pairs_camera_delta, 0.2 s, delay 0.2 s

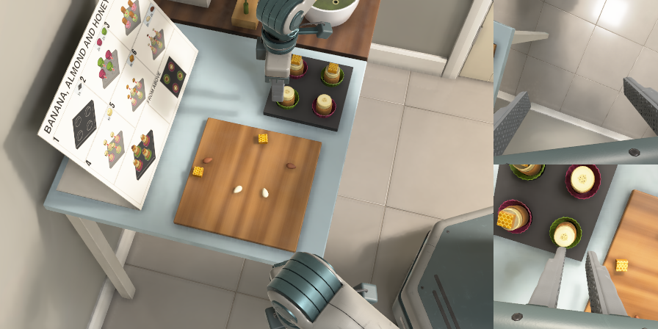R 68 -162 1443, 3 45 89, -10 89 -44, 28. L 75 265 1037, 2 45 89, 27 86 -44, 128. Base. Camera 1307, -2 -45 -89

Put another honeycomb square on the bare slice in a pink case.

R: position x=-33 y=+86 z=-10 rotation rx=-0.4 ry=-3.7 rz=-7.1 | L: position x=+0 y=+0 z=+0 rotation rx=+0.1 ry=-0.1 rz=+0.0 | base forward=+0 left=+0 turn_left=+0.0
